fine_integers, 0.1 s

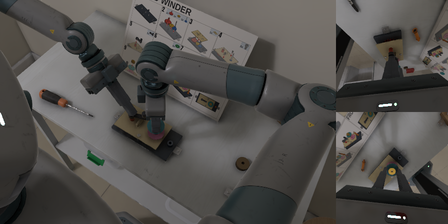R 434 47 104, 0 0 -100, -82 -57 0, 36. L 433 137 84, -5 -64 -76, 100 -8 0, 0. Base. Camera 79 -203 850, 46 27 -85, 55 -84 3
43353,4666,10378,-27795,14624,-9,3567,43309,13678,8429,18918,17509,-6955,0,0,0,0

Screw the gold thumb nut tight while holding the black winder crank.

43351,4753,10395,-31051,4780,9,3567,43279,13647,8112,18942,17540,-6929,0,0,3,0
